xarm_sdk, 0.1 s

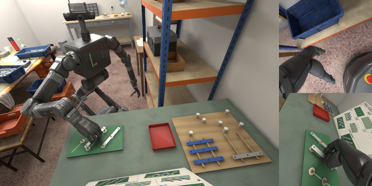R 452 -441 884, 0 0 -100, 99 14 0, 12, tips 15 33 124, 21 61 126, 4 59 125, -12 56 122, -28 56 110. L 102 400 347, -26 -48 -84, -57 -62 53, 96, tips 15 12 123, 21 -106 124, 4 -106 125, -13 -107 122, -28 -104 102. Base. Camera 868 -614 1472, -43 63 -65, 86 51 -6
right.set_servo_cartesian([452.1, -440.6, 884.0, 179.9, -0.1, 97.8])
right.set_gripper_position(109)
right.move_thumb(15.2, 32.9, 124.3)
right.move_index(20.6, 61.3, 125.8)
right.move_middle(4.4, 59.2, 125.4)
right.move_ring(-12.3, 55.9, 121.6)
right.move_little(-27.7, 56.2, 109.6)
left.set_servo_cartesian([102.5, 400.0, 347.3, 147.5, -6.2, -38.5])
left.set_gripper_position(850)
left.move_thumb(15.1, 12.0, 123.1)
left.move_index(21.1, -105.7, 124.2)
left.move_middle(4.0, -106.2, 125.3)
left.move_ring(-12.5, -106.9, 121.5)
left.move_little(-28.1, -104.4, 102.2)
base.move(0.0, 0.0, 0.0)

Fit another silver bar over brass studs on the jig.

right.set_servo_cartesian([452.7, -440.7, 881.6, 179.9, -0.1, 97.8])
right.set_gripper_position(0)
right.move_thumb(14.6, 40.0, 122.3)
right.move_index(20.4, 57.7, 124.6)
right.move_middle(4.5, 57.3, 124.6)
right.move_ring(-12.2, 54.4, 121.0)
right.move_little(-27.5, 56.7, 109.6)
left.set_servo_cartesian([102.4, 400.0, 347.2, 147.4, -6.1, -38.5])
base.move(0.2, 0.0, 0.0)
